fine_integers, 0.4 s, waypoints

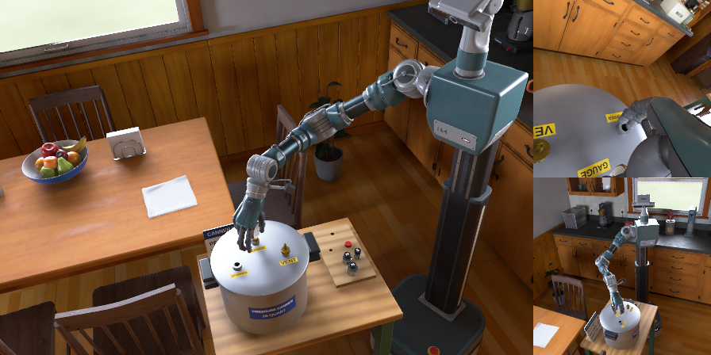R 640 -287 1009, 0 -1 -100, 95 32 0, 72, tips 16 4 124, 24 90 125, 6 91 125, -10 40 66, -22 39 59. Base. Camera 1223 570 2089, -47 -62 -63, -75 66 -9
64042,-28749,100926,18332,25402,-169,7171,1558,387,12442,2360,9035,12529,628,9080,12547,-997,3998,6573,-2170,3889,5949,0,0,0

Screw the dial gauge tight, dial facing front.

60560,-31445,100903,18367,25409,-171,7159,1488,337,12448,2377,9105,12534,631,9129,12545,-999,4002,6588,-2104,3962,5862,3,-4,-2
